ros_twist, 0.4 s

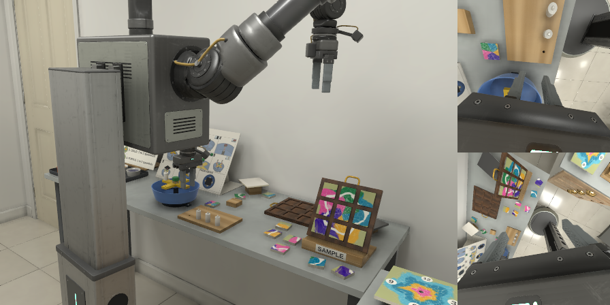R 402 -330 1338, 0 0 -100, -72 -70 0, 110. L 381 208 925, 0 1 -100, -100 1 0, 35. Base. Camera -545 -888 1415, 70 67 -24, 69 -72 2

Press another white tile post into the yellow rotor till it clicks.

right_twist: {linear: {x: 0.000, y: 0.000, z: 0.000}, angular: {x: 0.00, y: 0.00, z: 0.00}}
right_gripper: {position: 0.110}
left_twist: {linear: {x: -0.034, y: -0.160, z: -0.083}, angular: {x: 0.00, y: 0.00, z: 0.00}}
left_gripper: {position: 0.035}
cmd_vel: {linear: {x: 0.000, y: 0.000}, angular: {z: 0.000}}
